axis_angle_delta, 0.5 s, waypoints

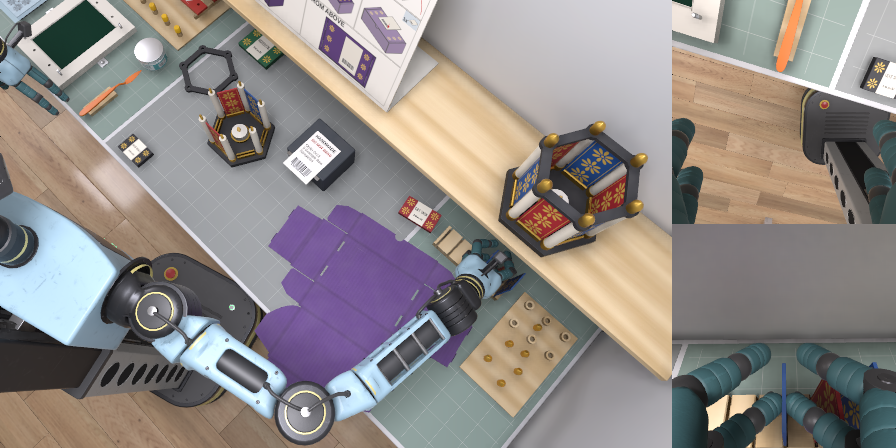R 475 -706 134, 77 -23 -59, -28 -96 0, 16, tips 19 -16 131, 19 16 131, -19 8 129, -19 -8 129. L 326 321 190, 0 0 -100, 0 -100 0, 112, tips 19 66 131, 19 -66 131, -19 -66 131, -19 66 131. Base. Camera 121 -524 1154, 25 13 -96, 47 -88 0

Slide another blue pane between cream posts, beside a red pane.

right position: 0.0 0.0 2.2; gripper: 1.6; thumb: 0.0 -0.1 0.0; index: 0.0 0.1 0.0; middle: 0.0 -0.6 -0.3; ring: 0.0 0.6 -0.3
left position: 0.0 0.0 0.0
base: 0.0 0.0 0.0
